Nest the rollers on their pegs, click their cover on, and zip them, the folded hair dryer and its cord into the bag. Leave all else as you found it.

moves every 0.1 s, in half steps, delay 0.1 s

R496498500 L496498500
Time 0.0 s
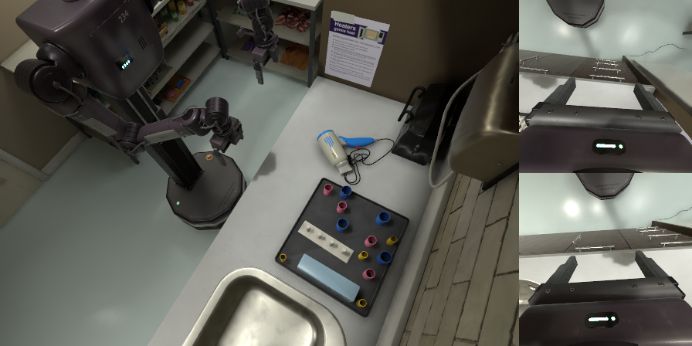C563 R449715381500600500549500587110e364693388 L484702458500600500549500587110e460589515

R498498498
R506498496500500496500
R516494491498500492500
R519492481494496490500 L498498498
R519494471487490489500
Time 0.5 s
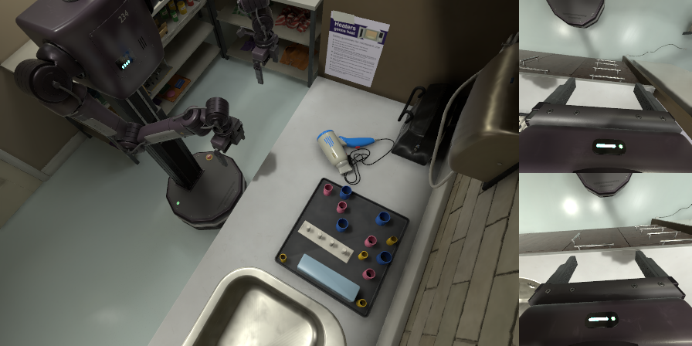C563 R451714380503600498549500587110e365693386 L484702458500600500549500587110e460589515

R518494461483486489500
R522492453481482487500
R525490445477476485500
R525488439473472485500e493494440
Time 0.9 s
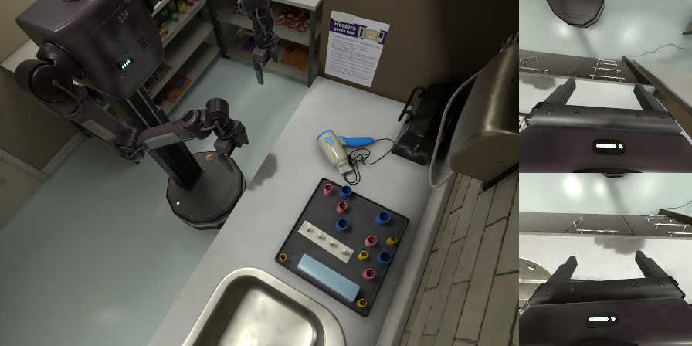C563 R456713371513598487538507592110e365692378 L484702458500600500549500587110e460589515

R523486435471470485500e491492432
R523482431469466487500e489488432
R523478429465462490500
R525474425461458490500
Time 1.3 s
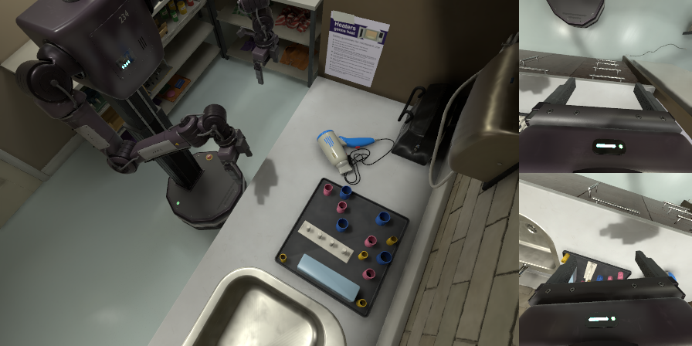C563 R462710358526592472519524595110e362691367 L484702458500600500549500587110e460589515

R523472425460456492500
R518468423458454494500
R515466425456452498500
R509466426454450502500e470454423
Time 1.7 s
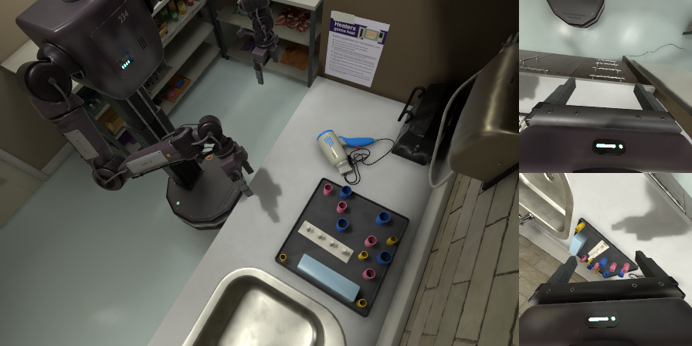C563 R467704342543579457490552585110e358685350 L484702458500600500549500587110e460589515

R503466426452450506500e466448425
R497466426452450510500e465440428
R489468426453450514500e463432432
R481472429455450518500e457428438
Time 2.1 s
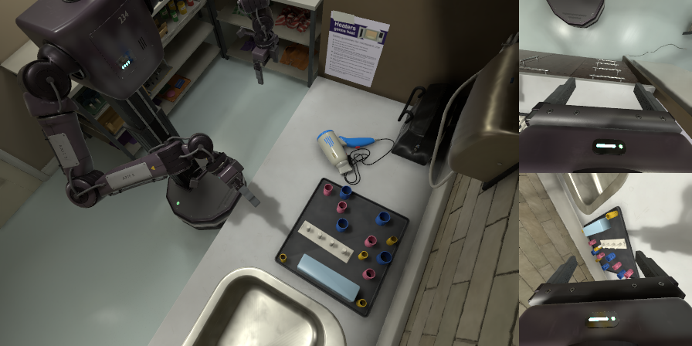C563 R469697325558565450460576552110e350673332 L484702458500600500549500587110e460589515

R471474429455450522500e453424444
R461476430455454526500e452422452
R449480428459456528500e448420462
R439482429461458530500e445418471
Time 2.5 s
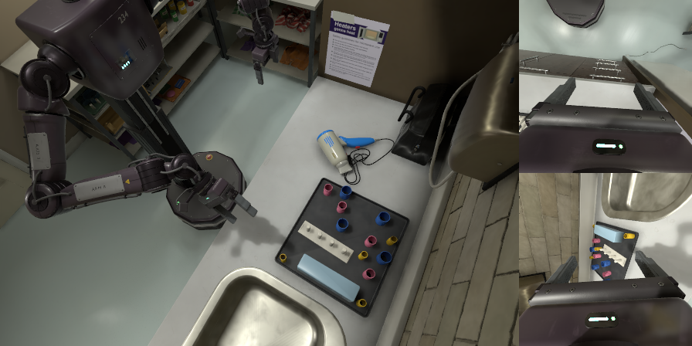C563 R463692310566558452436576504110e339656320 L484702458500600500549500587110e460589515

R429484431463460532500e443416479
R419484434468464534500e443420489
R411484434474468533500e444424499
R403484440478470533500e442426507
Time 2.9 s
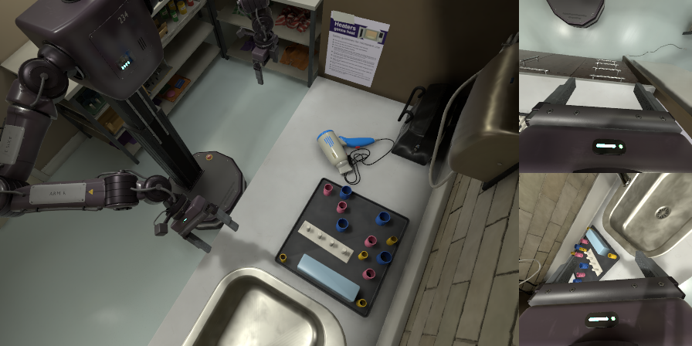C563 R446688292565562456424551460110e322633315 L484702458500600500549500587110e460589515

R397484445480472533500
R391482449484476533500
R390482457487480531500
R390482465489482529500e447450531
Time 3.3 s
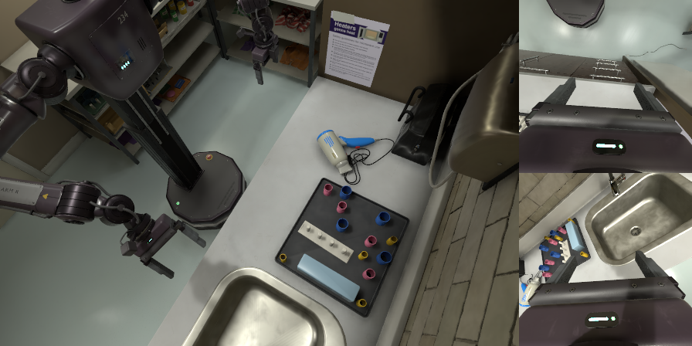C563 R426685281558570459424528441110e311620318 L483702458500600500549500587110e460589515

R393482473493484526500
R397480479497486522500
R399482487499488520500e460462538
R406480492499490518500e464468538
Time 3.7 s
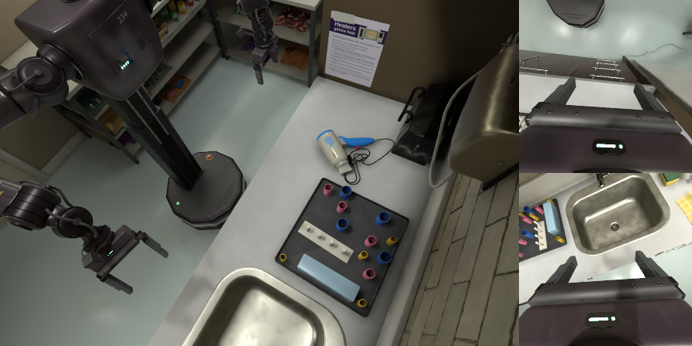C563 R402681274549578461429510430110e300609326 L483702458500600500549500587110e460589515

R414480496501490514500e470476535
R422484502503492512500e472480533
R430486503502494510500e475484531
R440488507502494508500e481486527
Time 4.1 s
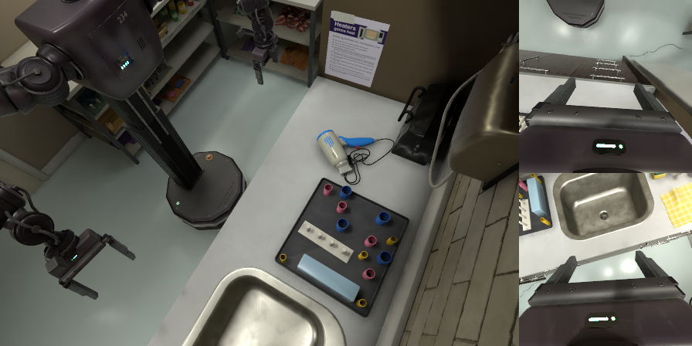C563 R381677273542584465434502425110e290601337 L483701458500600500549500587110e460589515

R450488508502496506500e485490523
R460490508502498506500e487492519
R470492507
R480494505500498502500
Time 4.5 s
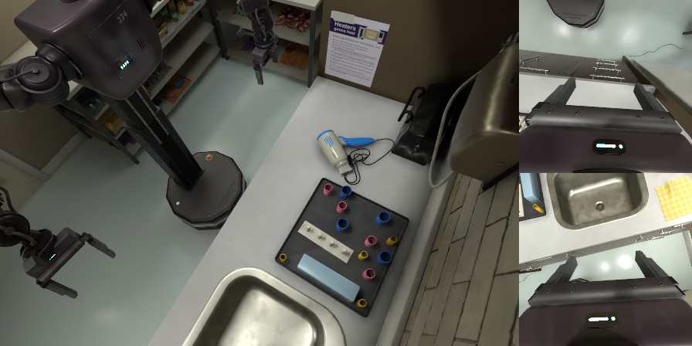C563 R372675274539586468436500423110e287599342 L483702458500600500549500587110e460589515

R490496504
hold
R498498502
hold
hold
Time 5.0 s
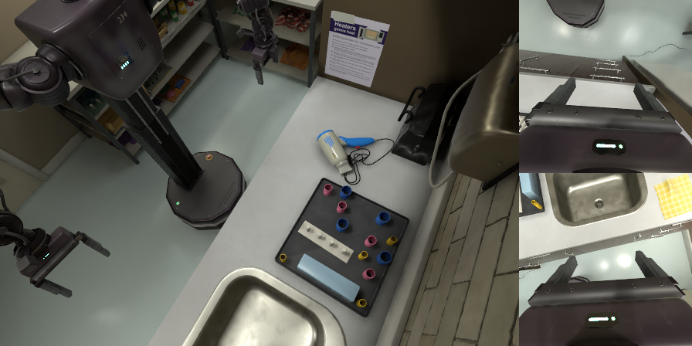C563 R369675274538587468437500423110e286598343 L484702458500600500549500587110e460589515

hold
hold
R498496504
R496496504
R498496504
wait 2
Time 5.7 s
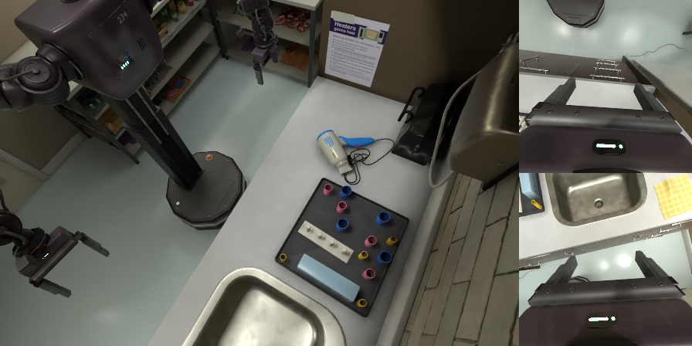C563 R369674274538587468437500423110e286598344 L483702458500600500549500587110e460589515

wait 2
L502498506
L506496510500500498500
R498498504 L509492516500502496500
L513490519498502496500
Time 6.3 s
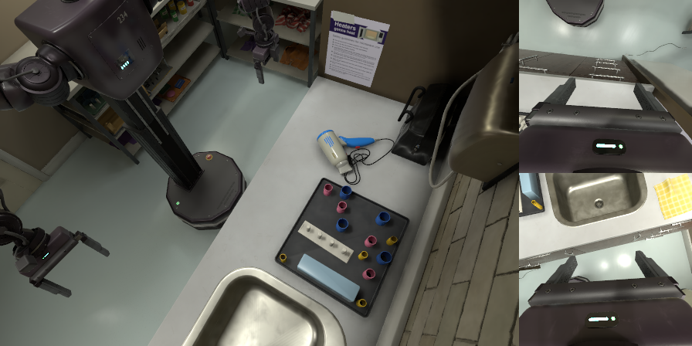C563 R369674274538587468437500423110e286598344 L485701459501600501549499587110e460589515

L517488523498502494500
L519488527498502494500
L521486529498502494500e485494519
L523484531498502494500
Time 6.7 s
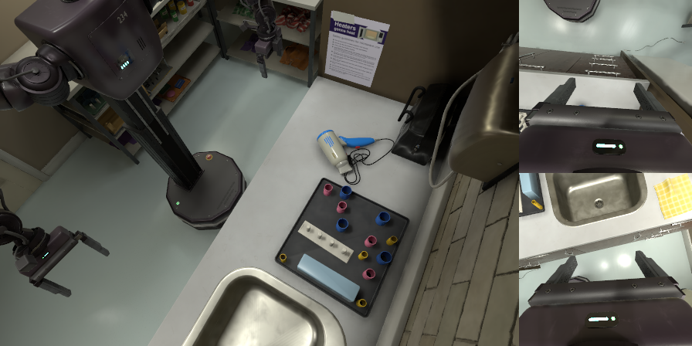C563 R369674275538587468437500423110e286598344 L489698465505600499551499586110e456589522

L524482533498504492500
L524484537498506492500
L522486539498506492500
L520486537496506492500e474508535
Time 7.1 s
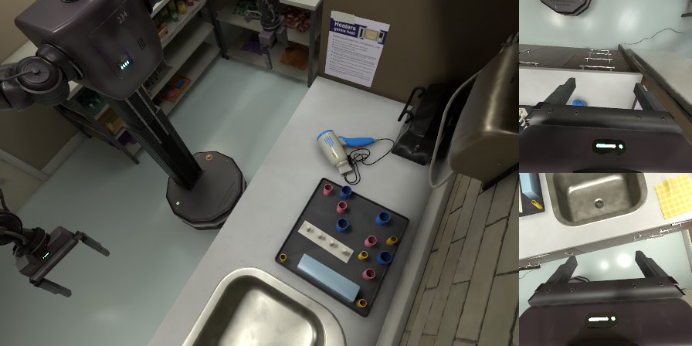C563 R369674275538587468437500423110e286598344 L495695472510599496554497584110e451590529

L518488535494508492500
L514490533494510492500
L511494529496512492500
L509498522494514492500
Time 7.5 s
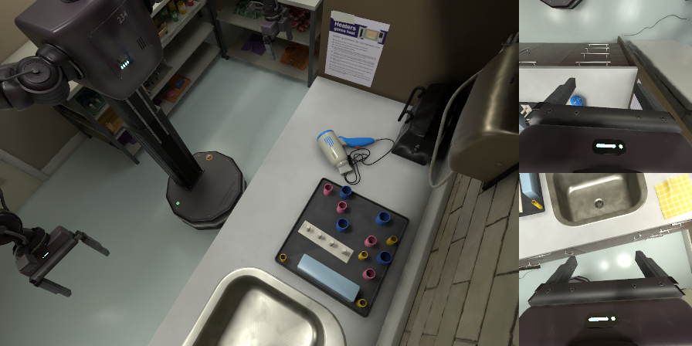C563 R369674275538587468437500423110e286598344 L498693479516598491560498580110e444594538

L507502514494516494500e481538531
L502504506492518494500e481546531
L500508498492520492500e483548527
L497510486492524492500e489550521
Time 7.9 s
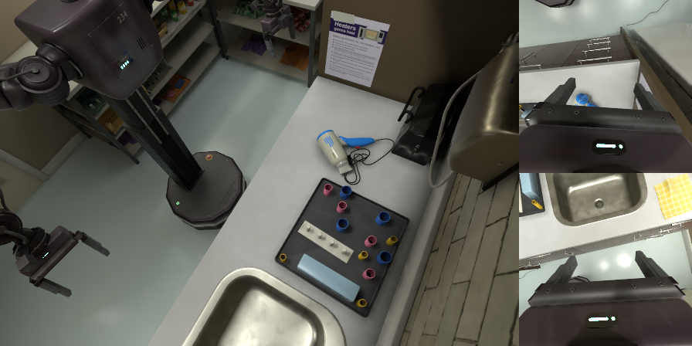C563 R369674275538587468437500423110e286598344 L500694480518597482570500571110e440604545

L495512474492528492500e493558518
L494510462490530492500e500564508
L494510450490534490500e506564504
L491510440491538488500
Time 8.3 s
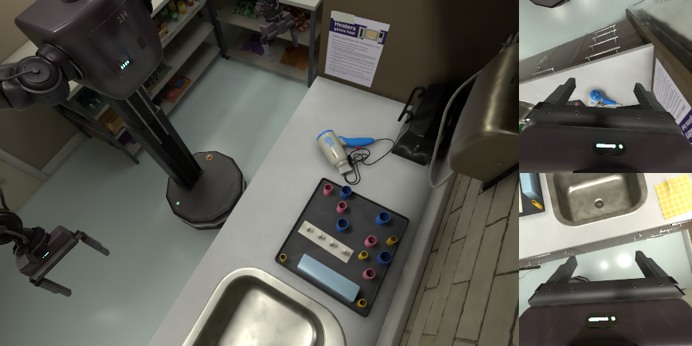C563 R369674275538587468437500423110e286598344 L499696473518594472583500556110e439613547

L491502428491542486500e520562489
L488500420491544486500e525558481
L488494414493546484500e533554470
L486490409495550480500e536544466
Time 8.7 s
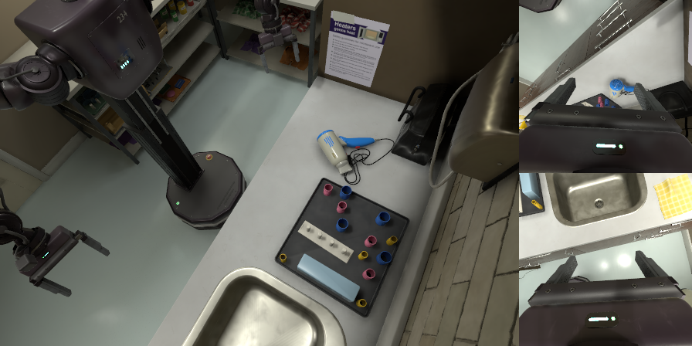C563 R369674275538587468437500423110e286598344 L497697457517590461596493526110e443626545

L484484405497552478500e540534462
L480478405497554476500e544526454
L478474407499554474500e546520448
L478470409501554472500e547510444
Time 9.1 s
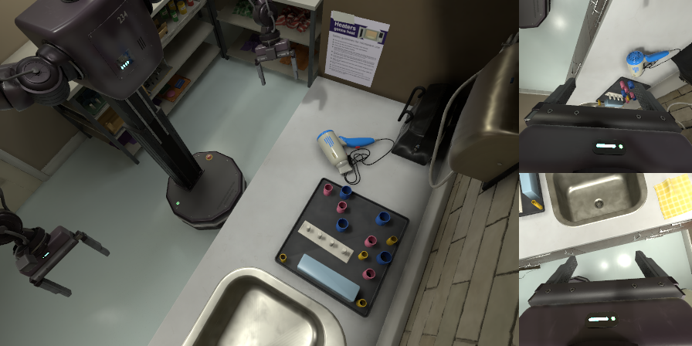C563 R369674275538587468437500423110e286598344 L494694435514587452596477486110e451634536

L476468413504556468500e547500442
L476466421506556466500e545490440
L477464427508554466500e543482438
L477464435508552466500e539472438
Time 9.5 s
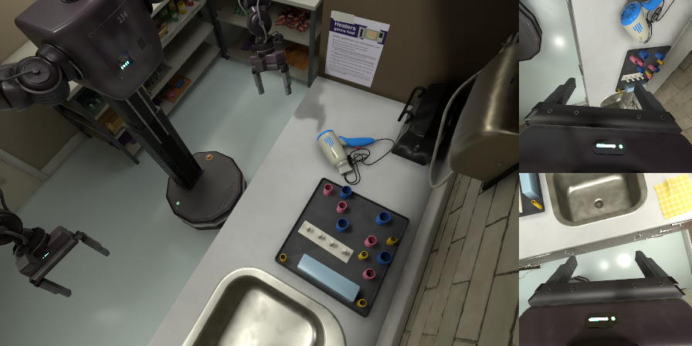C563 R369674275538587468437500423110e286598344 L489687416514586450574457448110e461634524

L479466443510550463500e533468444
L482466451512550461500e529460441
L484466457516548461500e527454443
L490468464516544461500e519454445
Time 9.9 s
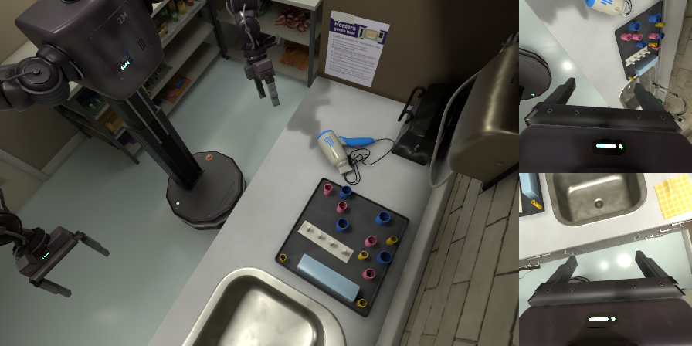C563 R369675274538587468437500423110e286598344 L485680403519586452534448421110e469627512

L495468470516540463500e516446449
L497470478518538463500e510444455
L501470482518536463500e506448458
L503472488518532465500e502450460
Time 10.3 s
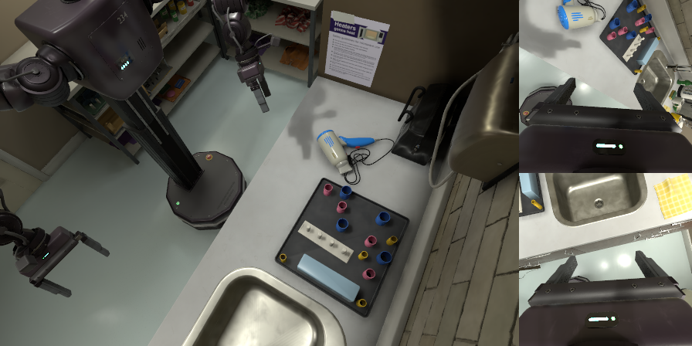C563 R369675274538587468437500423110e286598344 L484673396529585456493456410110e472615501

L506472492519528469500e498450464
L508474494519526469500e497454468
L510474496517522471500e495458470
L510476500515520475500e493460474
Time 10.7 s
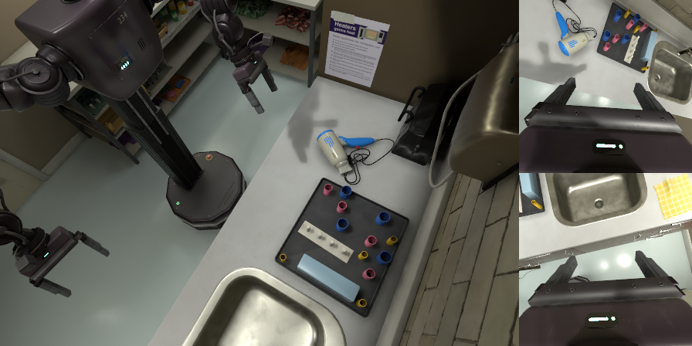C563 R369674274538587468437500423110e286598344 L486667394541582461465475410110e472604494

L510478504515516477500e493466478
L510480504513514479500e491468478
L508482504511512481500e491472482
L508484504509510486500e493478484
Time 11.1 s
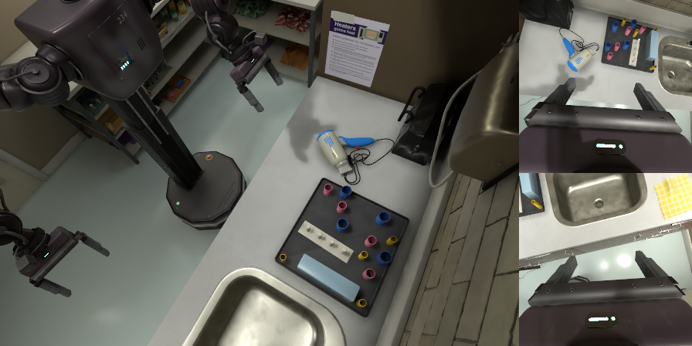C563 R369675275538587468437500423110e286598344 L489662393551579464450493414110e470595489

L506488504508506490500e495484488
L504490504506504492500e496488490
hold
L500496504
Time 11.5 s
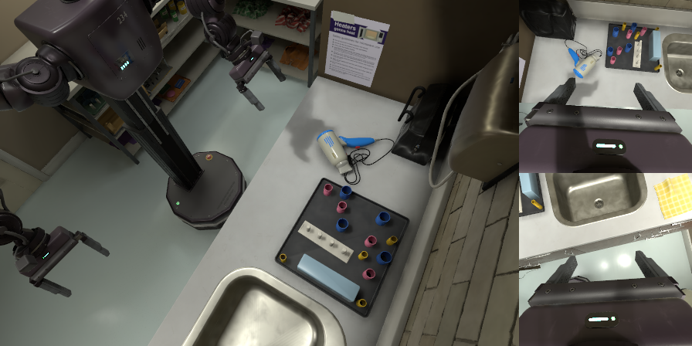C563 R369675275538587468437500423110e286598344 L490660393554577466447500415110e469592487

hold
hold
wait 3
L496498506
hold
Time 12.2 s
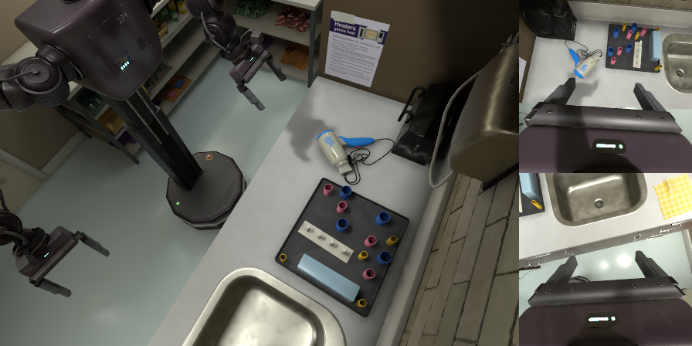C563 R369674274538587468437500423110e286598344 L490660393554577466447500415110e469592487

hold
hold
R498500504 L500502504
R498510502e504514494 L500512504e500512498
R498524502e504530494 L498524504e500526498
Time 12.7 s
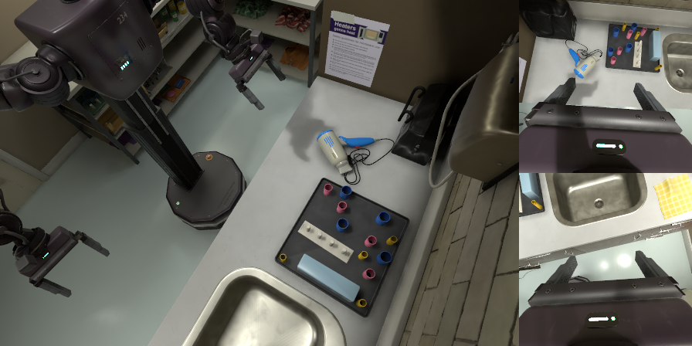C563 R369675275538587468437500423110e286598344 L490660394554577466447500415110e469592488

R500536504e504542494 L498536504e500538498
R500546504e504544494 L498546502e502546496
R500548504e504544494 L500550502e502548496
R498546504e504544494 L500546502e502546498
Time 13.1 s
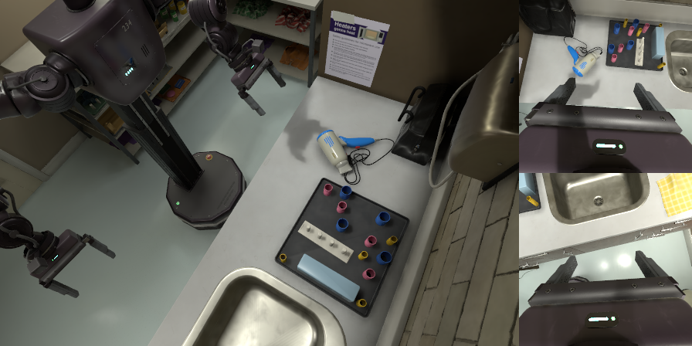C563 R369683275538587468437500423110e286606344 L490669394554577466447500415110e469600487

R498540504e502542496 L498540504e500542498
R498540504e504544496 L498540504e500542498
R498542504e504546494 L498542504e500544498
R498540502e504546494 L498542504e502544498
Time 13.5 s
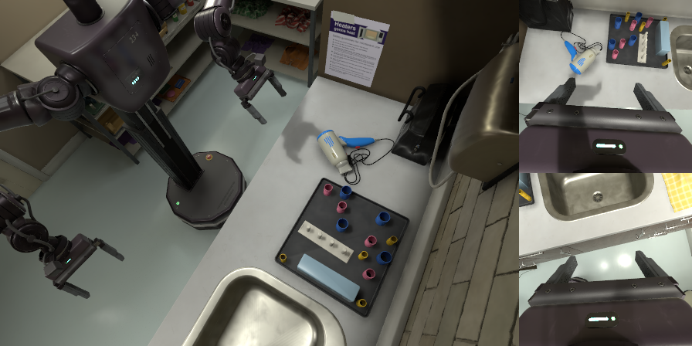C563 R369693275538587468437500423110e286615344 L490679394554577466447500415110e469609487

R498536502e502542496 L500536504e500542498
R498536504e504542496 L500536502e500540498
R498538504e504542496 L498538502e500542498
R500530502e502544496 L498532504e498540498
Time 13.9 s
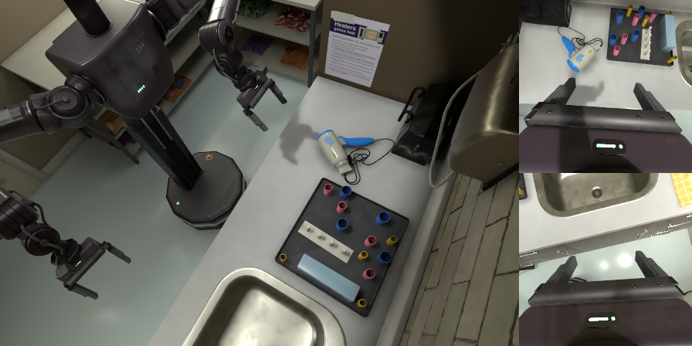C563 R369702275538587468437500423110e286625344 L490688394554577466447500415110e469618487

R500516502e502532496 L500518504e498526500
hold
R498498504
R498500504
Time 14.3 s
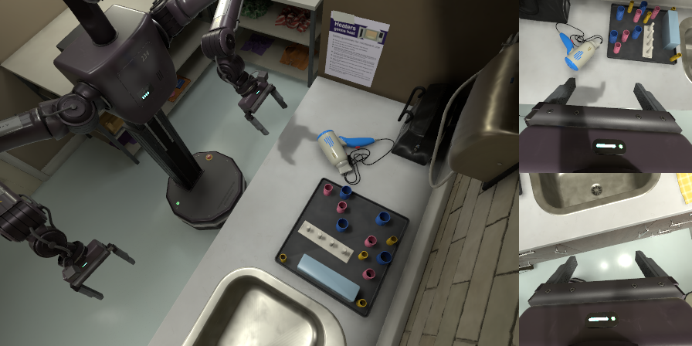C563 R369706274538587468437500423110e286631344 L490692394554577466447500415110e469624488

hold
hold
L498500502 B501500502
B507500508
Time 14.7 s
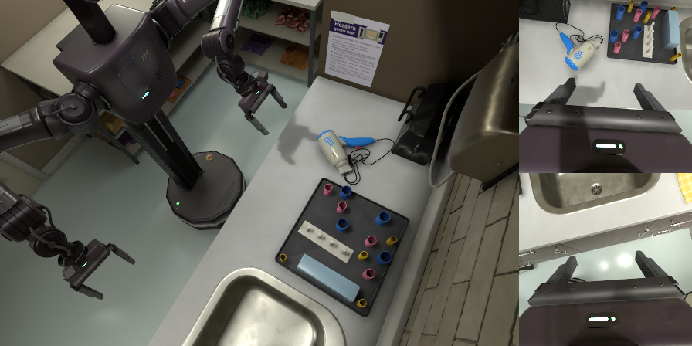C563 R369707274538587468437500423110e286631344 L490692394554577466447500415110e469624488

B517499518
B526499528
B534499538
L508504500500502500500 B541500545
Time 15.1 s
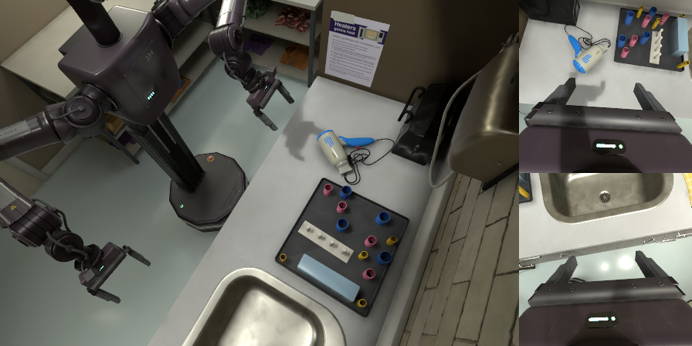C563 R391707271541587472443500418110e303631333 L502692400557577471454500411110e474624491

B547500551
B549500554
B549500555
B548500554
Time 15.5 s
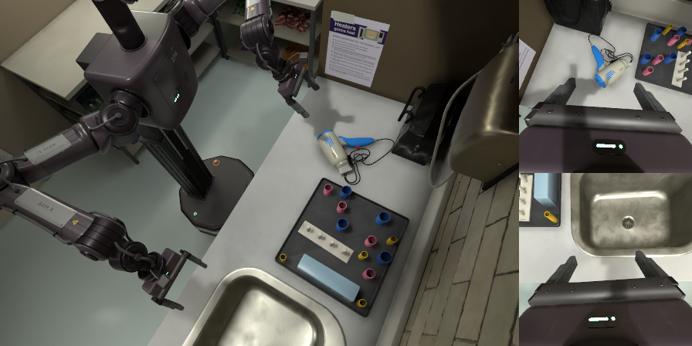C563 R433707269544587478455500410110e331631320 L524693412560577479466500406110e481624498

B545500550
B540500545
B534500537
B526499529
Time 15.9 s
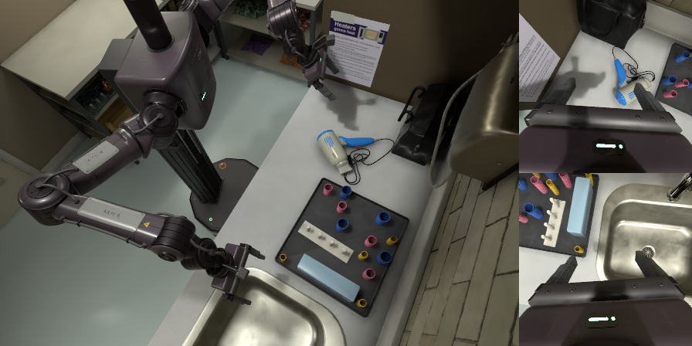C563 R474707273547587484469500405110e367630308 L543693428563577488480500402110e488624507

B516499518
B507500508
hold
hold
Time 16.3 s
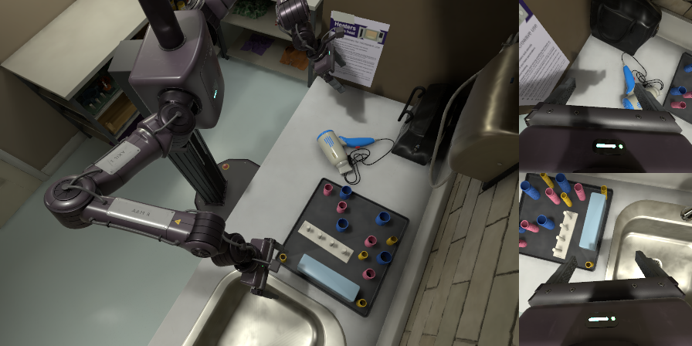C563 R487707275548587487473500404110e382630306 L549692434563577490485500401110e491624511

hold
hold
hold
hold
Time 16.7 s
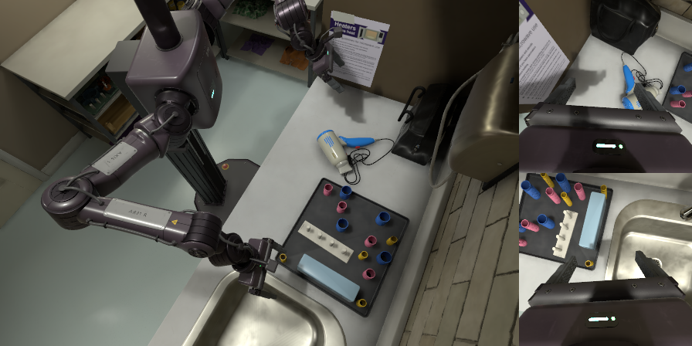C563 R487707276548587487474500404110e382631305 L548693434563577490485500401110e491624511

hold
hold
hold
E499500
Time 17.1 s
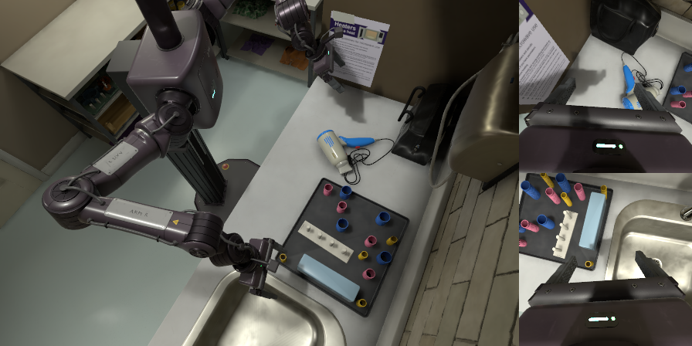C563 R487707276548587487473500404110e382631305 L548692434563577490485500401110e491624511

E484498
E455493
E422488
E396484
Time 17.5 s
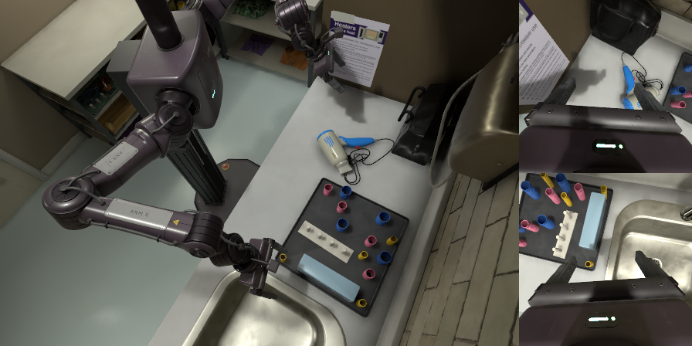C563 R487707276548587487473500404110e382631305 L549693434563577490485500401110e491624511

E386483
E395485
E423489
hold
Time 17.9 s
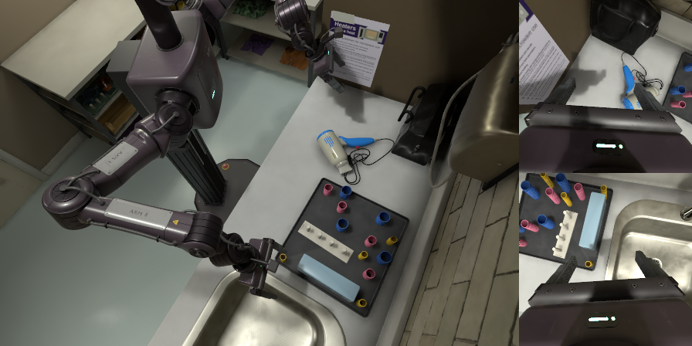C563 R487707275548587487473500404110e382631305 L549693434563577490485500401110e491624511

hold
hold
hold
hold
hold
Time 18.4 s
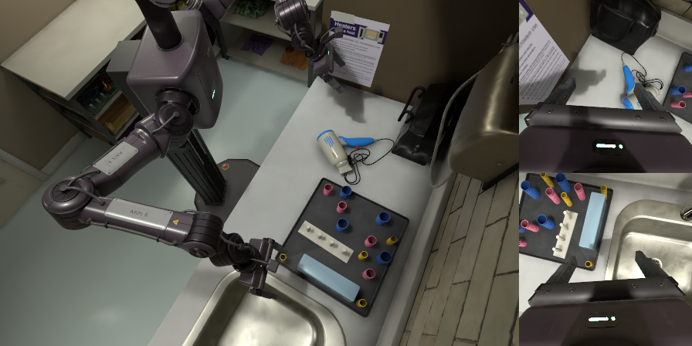C563 R487707276548587487473500404110e382631305 L549693434563577490485500401110e491624511

hold
R503530524500494500460
R508564546500488500460
R510582558500484500460
R510584560500484500500
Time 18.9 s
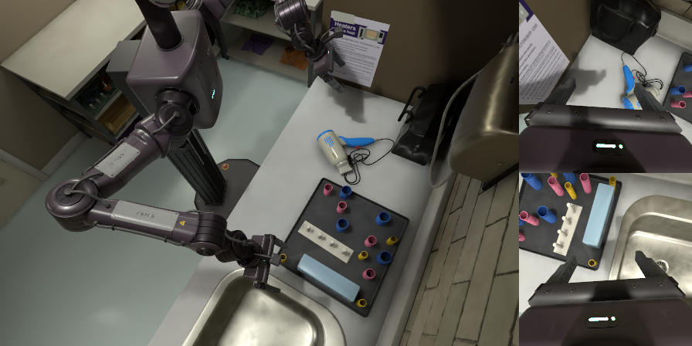C563 R488716282548587490479500402110e384631304 L549692434563577490485500401110e491624511

R508580558499484498460
R507568550499486498460
R504538532500492500460
R500510513500498500470
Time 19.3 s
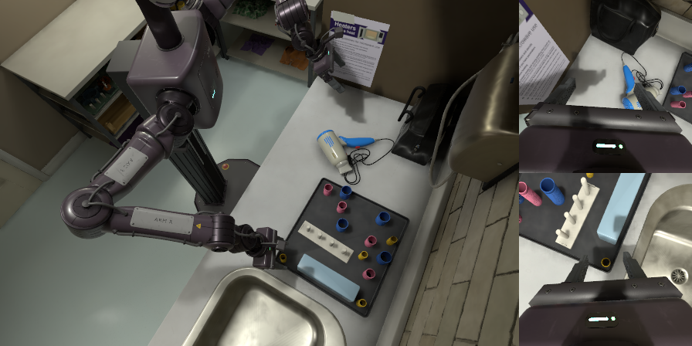C563 R490733293549587495490500400057e390634300 L549693433563577490485500401110e491624511

hold
hold
hold
R498498501
hold
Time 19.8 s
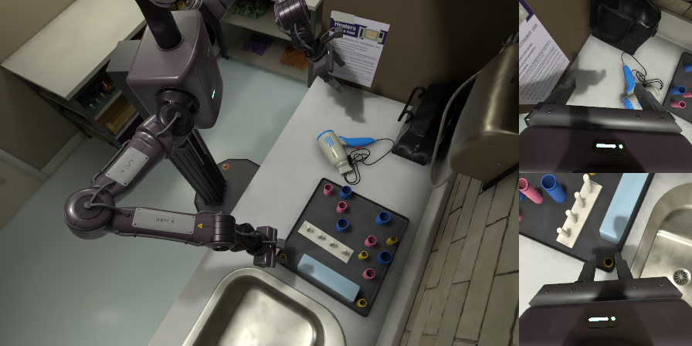C563 R490733293550587495490500400034e390635300 L549693434563577490485500401110e491624511

hold
R496516499
R494534495
R494540495
R495540497
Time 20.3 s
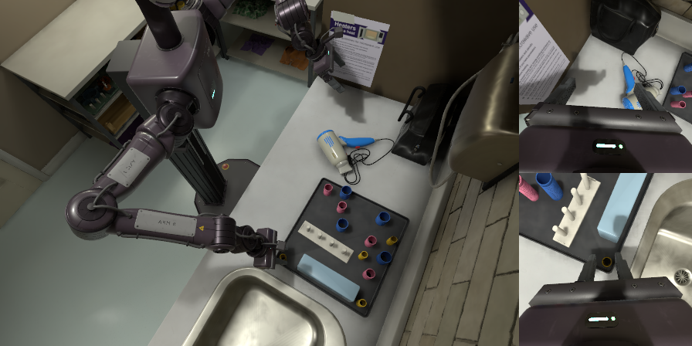C563 R490737292550587495490500400034e392636299 L549693434563577490485500401110e491624511

R496538501e513520490
R497532503
R499516503
hold
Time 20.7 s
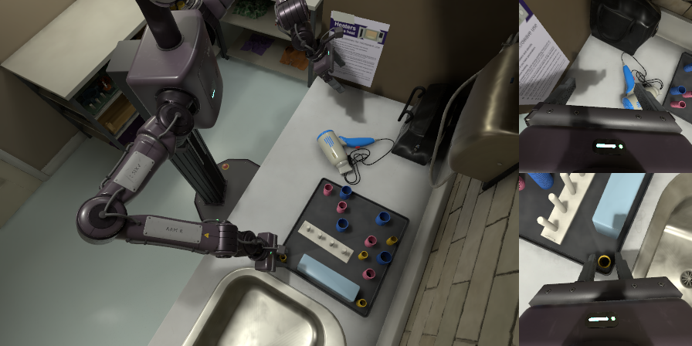C563 R490745292550587495490500400034e395639297 L549693433563577490485500401110e491624511

R498498501
R498498501500500500482
hold
hold
hold
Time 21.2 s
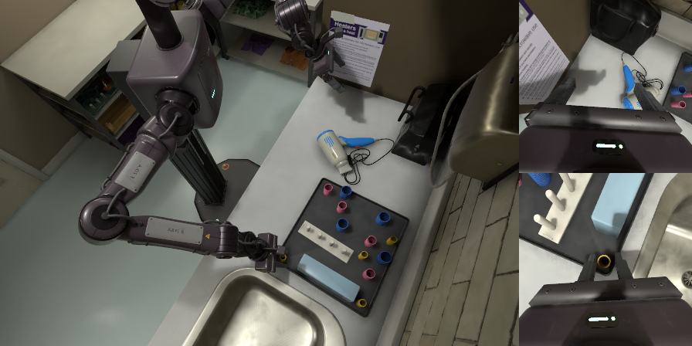C563 R490746292549587495490500400034e395639297 L549693434563577490485500401110e491624511

hold
hold
R499492503
R499464503
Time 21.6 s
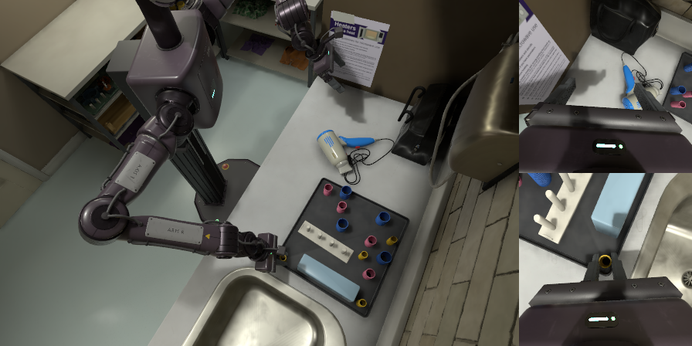C563 R490746292549587495490500400020e395639297 L549693434563577490485500401110e491624511

R499434503
R500416508
R509416516
R532444536
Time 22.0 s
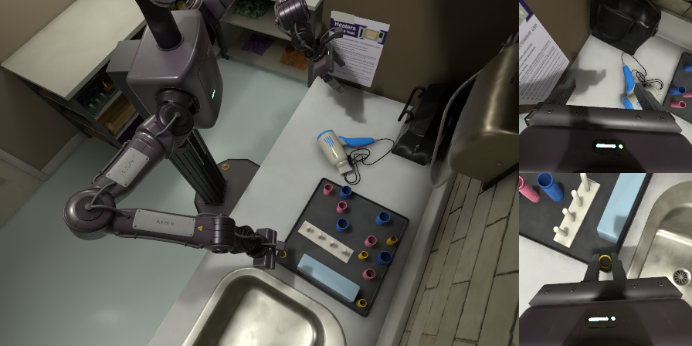C563 R490732293550587495490500400020e390635300 L549692434563577490485500401110e491624511

R553476557
R566494570
R568500571
R561502567
